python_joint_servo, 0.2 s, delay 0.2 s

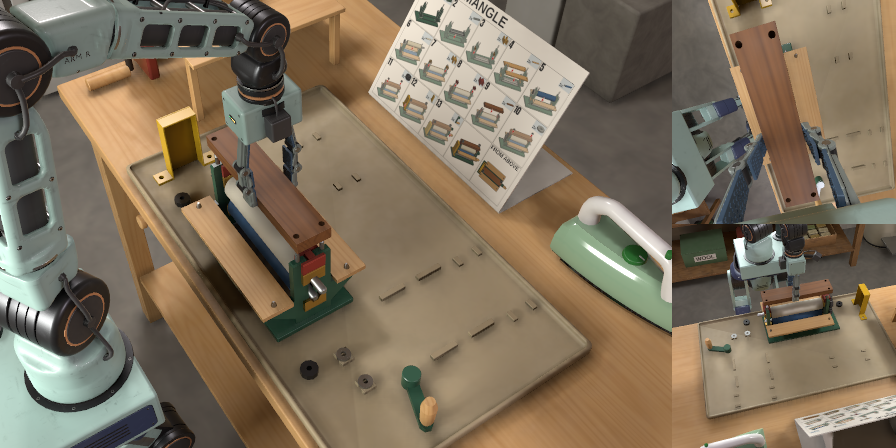R joints -28 1 -17 116 0 63 -79, 391 71 234, 0 0 -100, 100 0 0, 59. Torso joints 368. Base. Camera -9 -695 1112, 37 55 -75, 83 -56 0
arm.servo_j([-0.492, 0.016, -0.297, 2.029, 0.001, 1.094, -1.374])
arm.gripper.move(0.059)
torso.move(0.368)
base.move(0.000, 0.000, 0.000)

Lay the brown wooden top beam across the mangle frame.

arm.servo_j([-0.491, 0.018, -0.297, 2.035, 0.003, 1.084, -1.376])
arm.gripper.move(0.050)
